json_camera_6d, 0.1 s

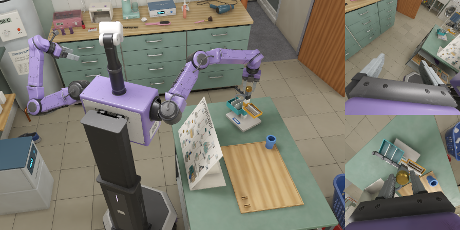R 440 -154 1781, 3 71 71, 96 18 -22, 41. L -572 -348 1793, 70 15 70, 55 50 -67, 94. Base. Camera 1419, -3 -71 -70
{"right": {"position": [0.440, -0.154, 1.781], "rotation": [0.281, -0.684, 0.674, 0.959, 0.178, -0.220], "gripper": 0.041}, "left": {"position": [-0.572, -0.348, 1.793], "rotation": [0.445, -0.854, -0.268, 0.554, 0.498, -0.666], "gripper": 0.094}, "base": [0.000, 0.000, 0.000]}

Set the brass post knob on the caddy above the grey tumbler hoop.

{"right": {"position": [0.440, -0.154, 1.782], "rotation": [0.251, -0.688, 0.680, 0.967, 0.156, -0.199], "gripper": 0.047}, "left": {"position": [-0.572, -0.349, 1.793], "rotation": [0.446, -0.854, -0.268, 0.555, 0.498, -0.667], "gripper": 0.094}, "base": [0.000, 0.000, 0.000]}
